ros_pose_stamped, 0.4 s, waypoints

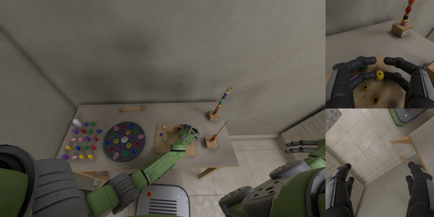R 300 -634 219, 0 0 -100, 51 86 0, 126, tips 18 -74 147, 18 74 147, -18 74 147, -18 -74 147. L 505 -159 30, 75 -39 -53, -46 -89 0, 13, tips 18 15 130, 18 -14 130, -18 -17 131, -18 17 131. Base. Camera 105 1 812, 58 4 -81, 6 -100 0
right_pose: {position: {x: 0.2998, y: -0.6338, z: 0.2193}, orientation: {x: -0.266, y: -0.964, z: 0.000, w: 0.001}}
right_gripper: {position: 0.1261}
right_thumb: {thumb_x: 0.0184, thumb_y: -0.0738, thumb_z: 0.1467}
right_index: {index_x: 0.0184, index_y: 0.0737, index_z: 0.1467}
right_middle: {middle_x: -0.0184, middle_y: 0.0737, middle_z: 0.1467}
right_ring: {ring_x: -0.0184, ring_y: -0.0737, ring_z: 0.1467}
left_pose: {position: {x: 0.5050, y: -0.1595, z: 0.0302}, orientation: {x: 0.849, y: -0.205, z: 0.472, w: 0.115}}
left_gripper: {position: 0.0135}
left_thumb: {thumb_x: 0.0183, thumb_y: 0.0151, thumb_z: 0.1301}
left_index: {index_x: 0.0184, index_y: -0.0144, index_z: 0.1298}
left_middle: {middle_x: -0.0184, middle_y: -0.0169, middle_z: 0.1309}
left_ring: {ring_x: -0.0184, ring_y: 0.0167, ring_z: 0.1310}
base: {forward: 0.0000, left: 0.0000, turn_left: 0.000}

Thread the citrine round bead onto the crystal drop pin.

right_pose: {position: {x: 0.2998, y: -0.6338, z: 0.2192}, orientation: {x: -0.266, y: -0.964, z: 0.000, w: 0.001}}
left_pose: {position: {x: 0.5048, y: -0.1594, z: 0.0415}, orientation: {x: 0.850, y: -0.205, z: 0.472, w: 0.115}}
left_gripper: {position: 0.0148}
left_thumb: {thumb_x: 0.0183, thumb_y: 0.0161, thumb_z: 0.1301}
left_index: {index_x: 0.0184, index_y: -0.0154, index_z: 0.1302}
left_middle: {middle_x: -0.0184, middle_y: -0.0157, middle_z: 0.1316}
left_ring: {ring_x: -0.0184, ring_y: 0.0155, ring_z: 0.1304}
base: {forward: -0.0001, left: 0.0000, turn_left: 0.000}
